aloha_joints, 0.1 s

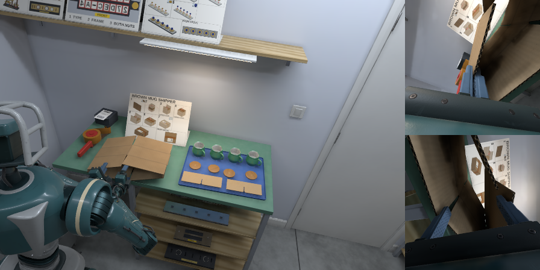R joints 11 28 -49 102 -55 -48 -4, 529 -139 60, 99 1 -12, 12 0 99, 89. L joints 60 7 -112 84 -29 -91 41, 537 -13 79, 100 2 -2, -1 -27 -96, 3. Torso joints 508. Base. Camera -453 -566 1104, 81 3 -59, 11 -99 10
[1.040, 0.124, -1.954, 1.472, -0.508, -1.587, 0.711, 0.02, 0.197, 0.482, -0.850, 1.785, -0.969, -0.842, -0.076, 0.81, 0.508, 0.000, 0.000, 0.000]

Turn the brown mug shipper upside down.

[1.036, 0.131, -1.942, 1.479, -0.510, -1.578, 0.736, 0.00, 0.199, 0.482, -0.850, 1.780, -0.941, -0.842, -0.087, 0.82, 0.508, 0.000, 0.000, 0.000]
